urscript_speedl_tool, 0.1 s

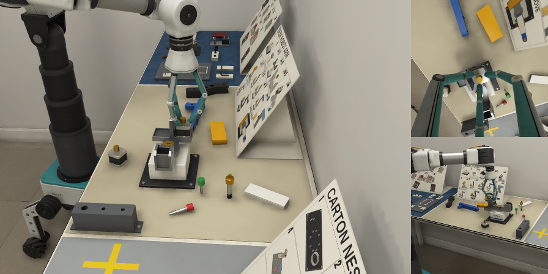R -70 555 946, -2 100 -3, 53 -1 -85, 28, tips 0 -20 199, 17 10 200, -19 11 200. Base. Camera 686, -1 55 84, 100 1 0

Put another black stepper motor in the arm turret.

speedl(in_tool([0.000, -0.002, -0.077, 0.00, 0.00, 0.00]), a=5)
rq_move(214)
set_thumb([0.000, 0.000, 0.000])
set_index([0.000, 0.000, 0.000])
set_middle([0.000, 0.000, 0.000])
set_base([0.000, 0.000, 0.00])
